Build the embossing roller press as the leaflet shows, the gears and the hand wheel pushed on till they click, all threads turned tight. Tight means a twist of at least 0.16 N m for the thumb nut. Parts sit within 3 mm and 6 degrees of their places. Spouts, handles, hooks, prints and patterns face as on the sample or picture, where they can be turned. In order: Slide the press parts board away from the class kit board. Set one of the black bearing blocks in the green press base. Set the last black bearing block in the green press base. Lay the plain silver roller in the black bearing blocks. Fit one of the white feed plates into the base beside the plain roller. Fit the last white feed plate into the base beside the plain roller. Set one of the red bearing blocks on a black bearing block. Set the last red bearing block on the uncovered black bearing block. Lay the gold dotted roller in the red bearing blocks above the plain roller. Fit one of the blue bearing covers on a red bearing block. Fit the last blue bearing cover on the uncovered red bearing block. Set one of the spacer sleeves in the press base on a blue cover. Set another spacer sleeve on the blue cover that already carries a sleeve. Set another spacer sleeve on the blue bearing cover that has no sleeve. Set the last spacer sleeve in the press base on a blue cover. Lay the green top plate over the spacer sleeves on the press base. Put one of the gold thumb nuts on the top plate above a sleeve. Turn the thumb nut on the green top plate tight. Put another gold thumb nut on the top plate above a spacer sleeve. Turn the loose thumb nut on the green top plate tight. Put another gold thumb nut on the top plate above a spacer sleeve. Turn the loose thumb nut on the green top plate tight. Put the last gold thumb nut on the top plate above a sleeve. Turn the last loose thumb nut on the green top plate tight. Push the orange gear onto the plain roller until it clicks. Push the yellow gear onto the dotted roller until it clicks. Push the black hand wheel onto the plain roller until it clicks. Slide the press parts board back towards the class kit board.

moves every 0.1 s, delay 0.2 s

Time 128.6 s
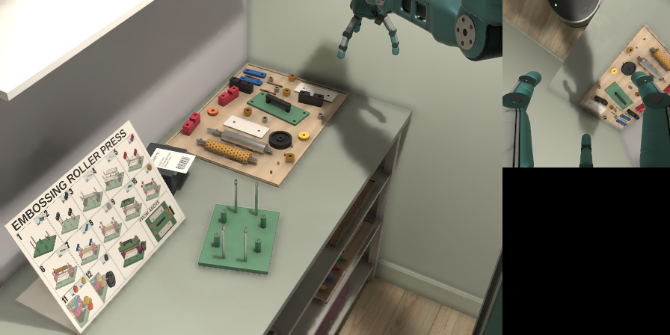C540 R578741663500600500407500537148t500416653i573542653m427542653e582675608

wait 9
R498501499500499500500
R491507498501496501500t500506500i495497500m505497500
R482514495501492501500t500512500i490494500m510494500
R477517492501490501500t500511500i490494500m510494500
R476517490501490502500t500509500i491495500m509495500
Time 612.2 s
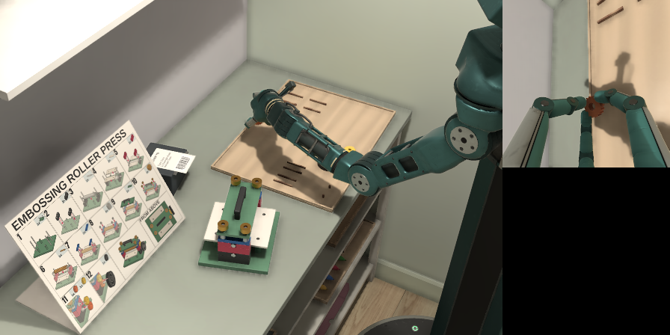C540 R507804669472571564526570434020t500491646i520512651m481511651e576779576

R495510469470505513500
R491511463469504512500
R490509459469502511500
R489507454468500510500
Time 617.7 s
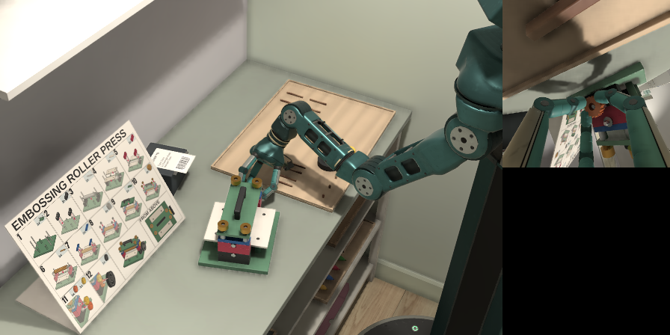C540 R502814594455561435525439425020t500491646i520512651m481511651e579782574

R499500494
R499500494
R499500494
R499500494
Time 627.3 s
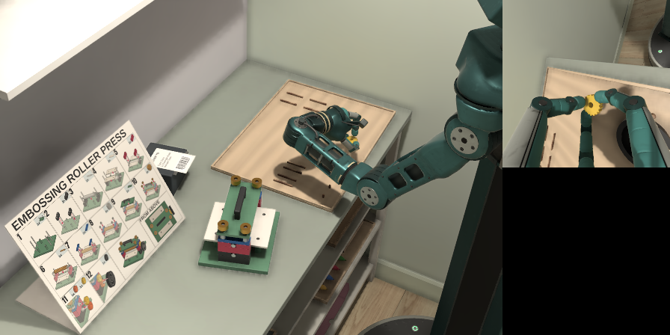C540 R575805647555571544444570456021t500490646i521512651m481511651e582786570

R460496498482487521500
R454508495481484523500
R450514489481483524500
R448514484481483524500
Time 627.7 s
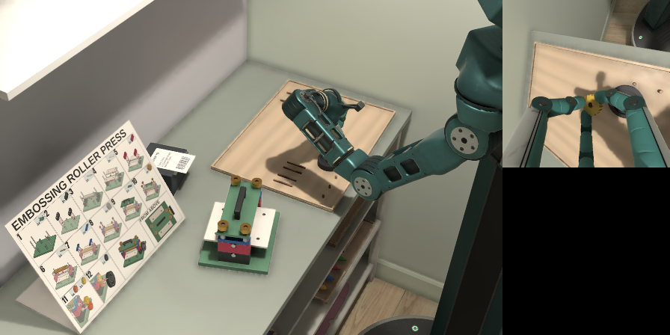C540 R561800646531589533438545436021t500489646i521512651m481511651e578782574

R447510479481483523500
R447506474481482523500
R448501469480482523500
R451497466480482523500
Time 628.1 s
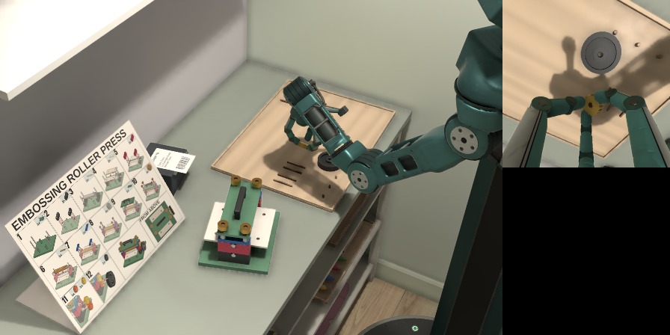C540 R541805639499599513446510416021t500489646i521512651m481511651e576779577

R455492462481482522500
R458489459481481521500
R461486457481480521500
R466487456481480521500
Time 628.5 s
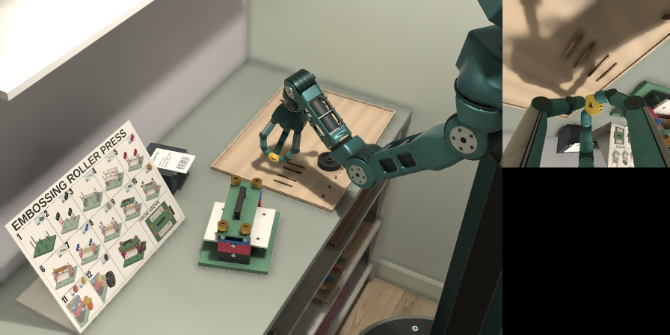C540 R518803622467591476477468408021t500489646i521512651m481511651e575777579

R474493460482483520500
R481501466484486517500
R489513477489491511500
R495520487494496506500
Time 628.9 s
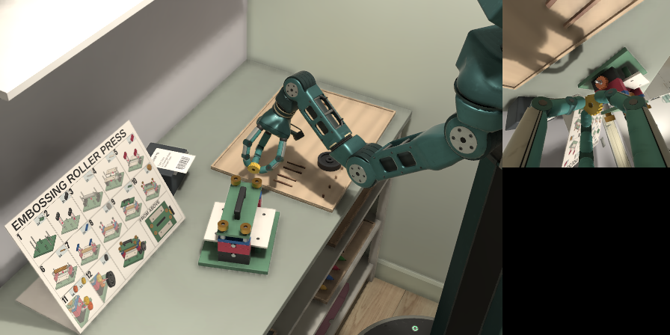C540 R505798603455570444514443419021t500489646i521512651m481511651e575776580

R499516495
R500506499500500501500
hold
hold
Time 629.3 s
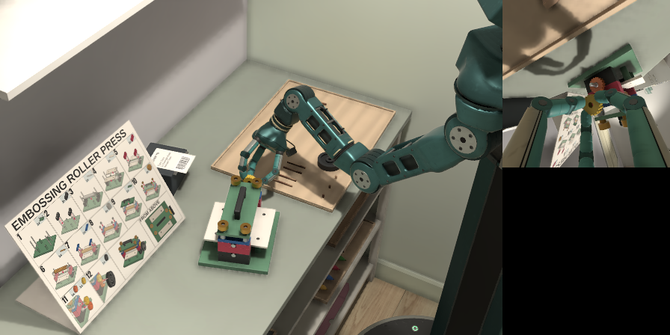C540 R502804598454561436523439425021t500489646i521512651m481511651e577779578

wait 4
R500501498
R498503490499499500500
R497504483498498500500
R498503486499498500500
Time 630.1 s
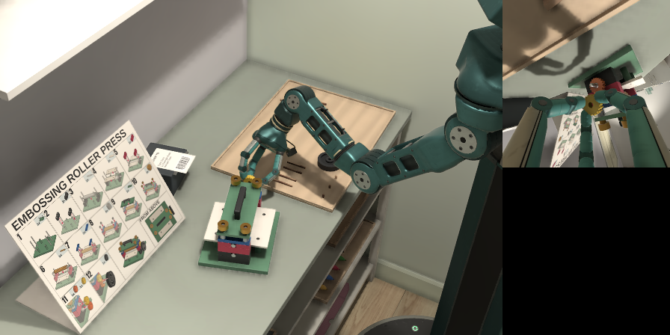C540 R503804598453561436523439424021t500489646i521512651m481511651e578780577

R499501494
hold
hold
hold
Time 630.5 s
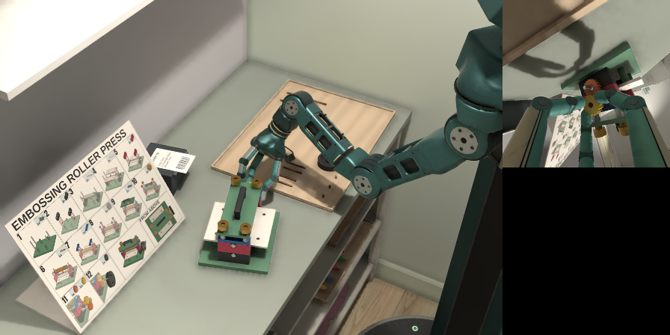C540 R502805593455561434525438426021t500489646i521512651m481511651e578781575

hold
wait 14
R500500497
R500499495500501500500
R499499494
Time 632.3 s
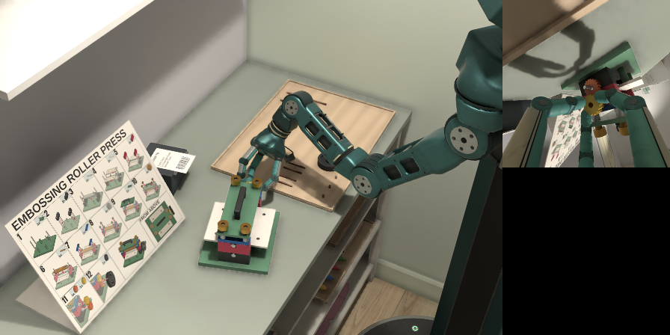C540 R502805593455560434525438426021t500489646i521512651m481511651e578781575

R499499494
R499500494
R499500494
R499500494
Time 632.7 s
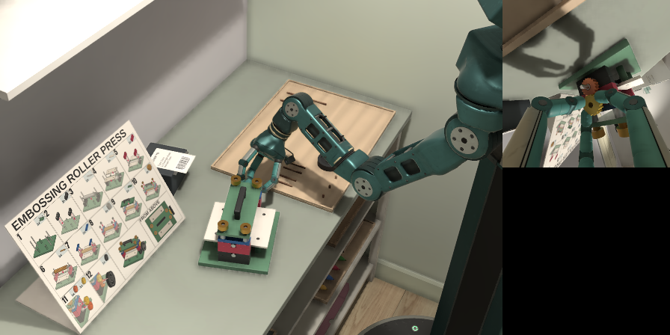C540 R502805591454560435524438425021t500489646i521512651m481511651e578782574

R499500494
R499500494
R498500493
R498500492
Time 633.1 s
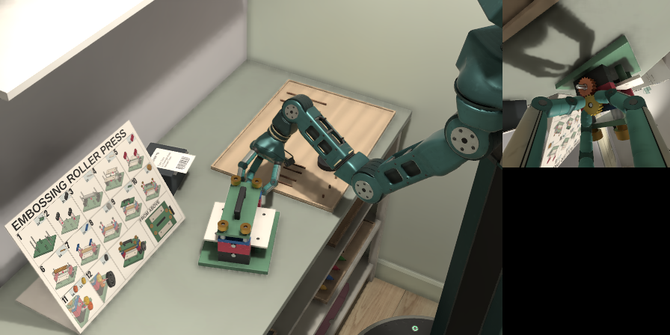C540 R501805589454561435524438425021t500489646i520512651m481511651e578783572

R500500499500500500500
hold
hold
hold
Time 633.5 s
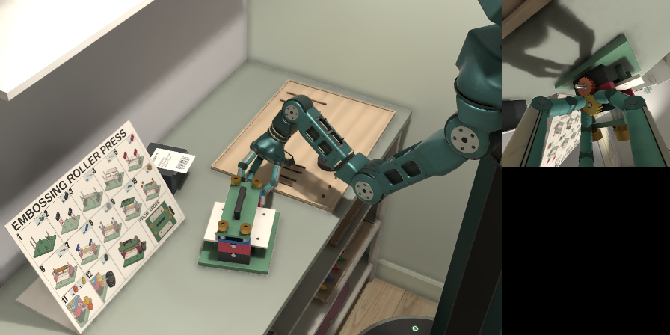C540 R501805588454561435524438425021t500489646i520512651m481511651e578783572

hold
hold
hold
hold
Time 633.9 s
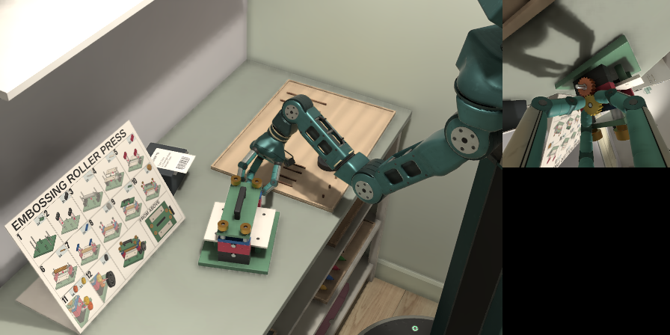C540 R501805589454561435524438425021t500489646i520512651m481511651e578783572

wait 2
R499500499499500500500
R500500501
R500500502
R500500503
hold
R501500502
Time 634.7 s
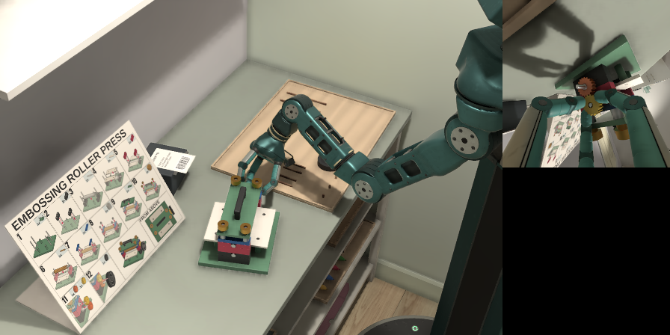C540 R501805589454560434524437426021t500489646i520512651m481511651e578782573

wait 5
R500500499
R500500498i482490491m518490490
R500500498t500496502i487493494m513493494
R500500498t500488505i497498499m502499499
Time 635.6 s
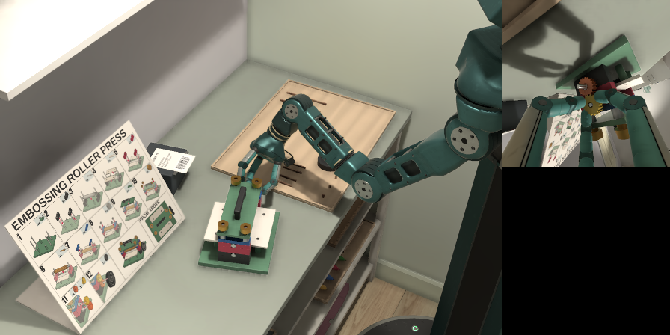C540 R501805589454560435524438426021t500489646i520512651m481511651e578782573

Rt500483506i504502501m495503501
Rt500486504i505503501m494503501
Rt500492502i505503501m494503501
Rt500497501i503502501m497502501
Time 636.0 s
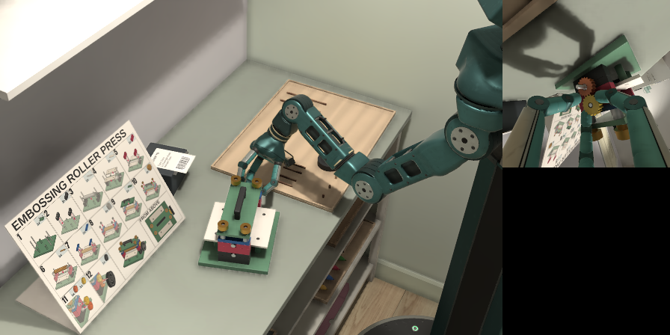C540 R501805589454560435524438426030t500479650i522512651m479512652e578783572

Ri501501501
hold
R499500499
hold
R500499501t500497500i504502500m496502500
R502496512t500492500i510506500m491505500
R504490523t500487500i514508500m486508500
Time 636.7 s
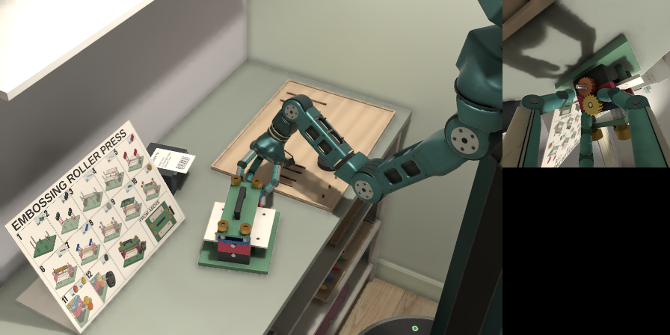C540 R501805589454560435524438426041t500471652i525514652m475514652e578783572

R505478526498504501500t500484500i514508500m485508500
R505470522495509502500t500484500i513508500m486508500
R503474517490517502500t500489500m491505500
R503483514485524503500
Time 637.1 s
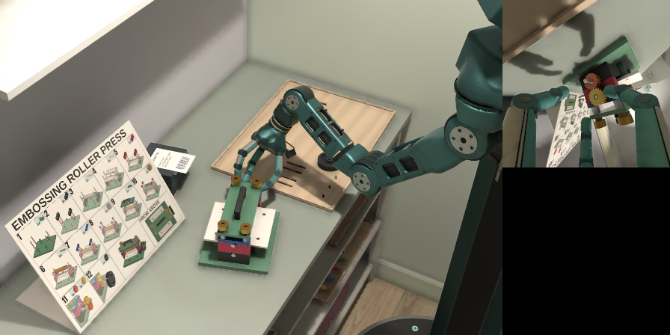C540 R502800596453559435523437426069t500458653i537522653m463521653e577779577

R503489514482528503500
R505492515481528503500
R506493516481528504500
R508494518482528504500
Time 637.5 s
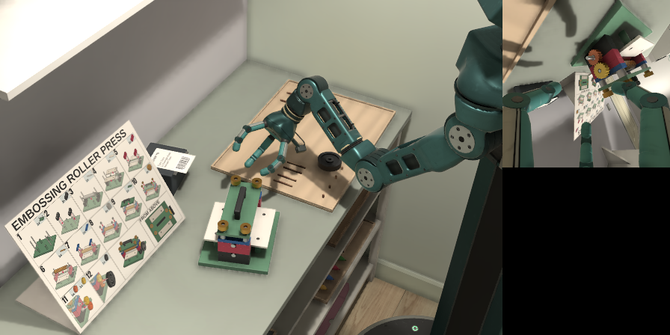C540 R503791603431545443503424435089t500448653i546526653m454526653e582781579

R510494519481527504500
R512495520481527504500
R515496521480527504500
R517497521480527504500
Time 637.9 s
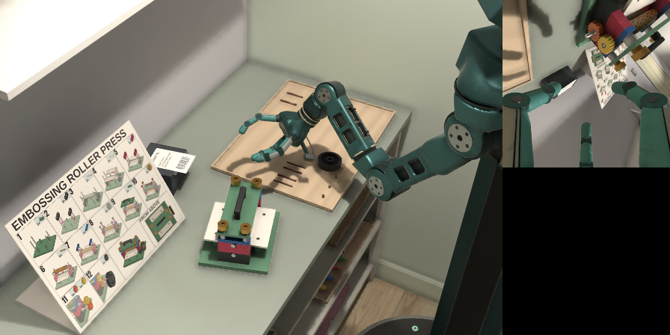C540 R505788611411529465486409461089t500447653i546526653m454526653e589786577

R520499521480527504500
R522500521480526504500
R524502520479526504500
R526503519479526504500
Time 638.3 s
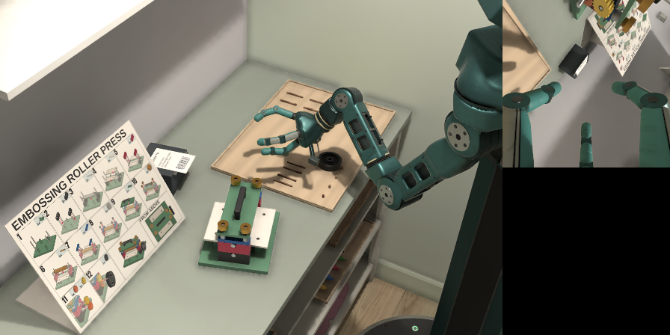C540 R512787621402518496482402495089t500447653i546526653m454526653e596790573

R528505517479526505500
R529506515479525505500
R531508513478525505500
R532508510478525505500
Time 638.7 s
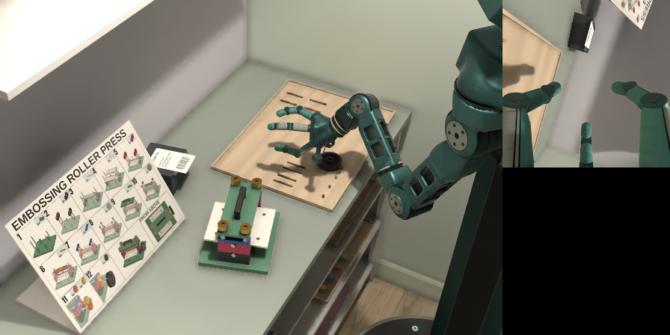C540 R523788630405517528492405530089t500447653i546526653m454526653e602794568

R533510507478525505500
R534511505478524505500
R534513502478524506500
R533513499478523506500
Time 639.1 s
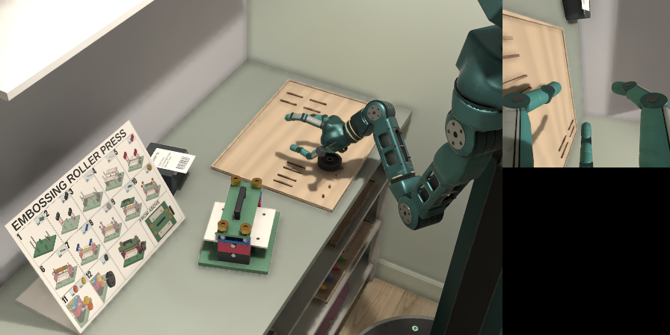C540 R536791636419524554514420558089t500447653i546526653m454526653e608797562

R530512496480521505500
R525510495483517504500
R520509495486514504500
R514507496489511503500
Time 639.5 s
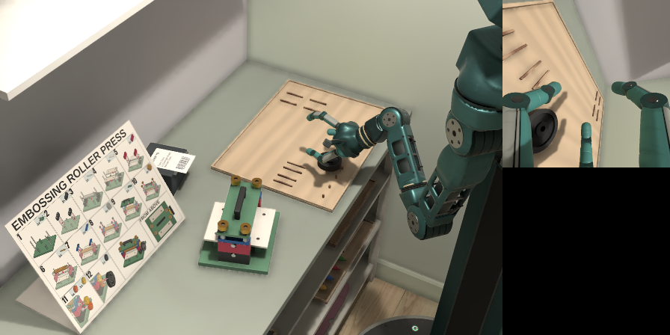C540 R551797636437538568541442571089t500447653i546526653m454526653e612799556

R508504498494506502500
hold
R500500500500500500500
hold
